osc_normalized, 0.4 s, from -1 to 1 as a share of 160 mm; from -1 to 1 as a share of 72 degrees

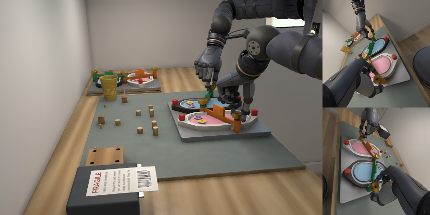R 418 -127 75, -1 -1 -100, 64 77 -1, 18, tips 14 24 124, 16 69 125, 6 44 65, -10 41 57, -22 41 52. L 417 145 75, 0 1 -100, -23 97 1, 18, tips 16 -23 125, 15 -69 125, 6 -44 65, -10 -42 57, -22 -42 52. Base. Camera 682 869 360, -8 -94 -33, -99 10 -3

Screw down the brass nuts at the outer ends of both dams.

[0.004, 0.003, 0.002, 0.005, -0.002, 0.456, 0.62, 0.000, 0.000, 0.000, 0.000, 0.000, 0.000, 0.000, 0.003, 0.018, 0.001, 0.009, 0.038, 0.000, -0.004, 0.026, 0.002, -0.005, 0.001, -0.001, 0.005, 0.456, 0.62, 0.000, 0.000, 0.000, -0.007, -0.011, 0.000, 0.000, -0.003, 0.018, 0.001, 0.000, 0.026, 0.006, 0.013, 0.023, 0.000, 0.000, 0.000]
